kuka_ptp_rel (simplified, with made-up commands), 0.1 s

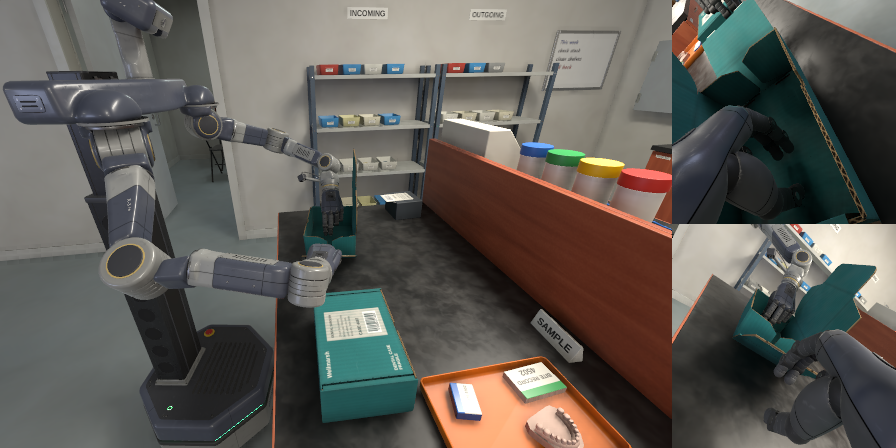R joints 57 58 -72 54 121 -88 -95, 508 -241 893, 4 50 -87, 8 86 50, 34, tips 15 22 124, 24 71 125, 7 71 125, -10 40 66, -22 39 59. L joints 41 71 -96 74 105 -57 -61, 509 107 842, 0 0 -100, -9 100 0, 35, tips 15 -22 125, 23 -72 125, 6 -71 125, -10 -40 66, -22 -39 59. Torso joints 580. Base. Camera 568 -870 1337, -3 90 -44, 100 2 -2

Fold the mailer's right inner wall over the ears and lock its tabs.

R: PTP_REL {A1 -0.14, A2 -1.15, A3 0.00, A4 1.91, A5 -0.72, A6 1.54, A7 0.77}
L: PTP_REL {A1 -0.35, A2 -0.78, A3 -0.01, A4 -1.07, A5 -0.18, A6 0.13, A7 -0.85}
L: GRIP(34.5)
